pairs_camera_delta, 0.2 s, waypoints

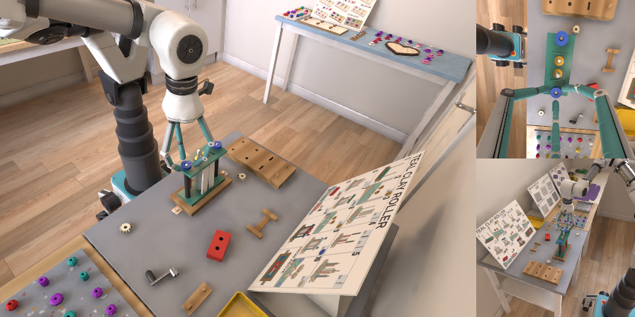R -128 9 662, -10 71 69, 43 66 -62, 31, tips 0 -22 200, 19 11 199, -19 11 199. Base. Camera 637, 10 -72 -69

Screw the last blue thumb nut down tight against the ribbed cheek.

position x=+0 y=+2 z=+2 rotation rx=+2.3 ry=-19.3 rz=-19.1 thumb thumb_x=+0 thumb_y=+1 thumb_z=+0 index index_x=+0 index_y=+0 index_z=+0 middle middle_x=+0 middle_y=+0 middle_z=+0
